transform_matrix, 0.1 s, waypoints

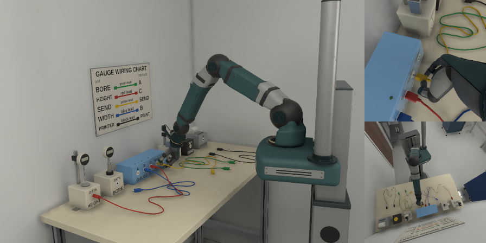R 647 -211 42, 63 37 -68, -23 -75 -62, 4, tips 17 33 106, 18 59 108, 6 46 62. Base. Camera 9 1314 626, 32 -92 -22, -95 -32 -3
matrix: 0.740 -0.231 0.632 0.647 -0.552 -0.746 0.373 -0.211 0.386 -0.624 -0.679 0.042; gripper: 0.004; thumb: 0.017 0.033 0.106; index: 0.018 0.059 0.108; middle: 0.006 0.046 0.062
base: 0.000 0.000 0.000

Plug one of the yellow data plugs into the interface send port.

matrix: 0.740 -0.225 0.633 0.660 -0.548 -0.748 0.374 -0.214 0.390 -0.624 -0.677 0.043; gripper: 0.000; thumb: 0.021 0.054 0.094; index: 0.023 0.039 0.093; middle: 0.007 0.045 0.062
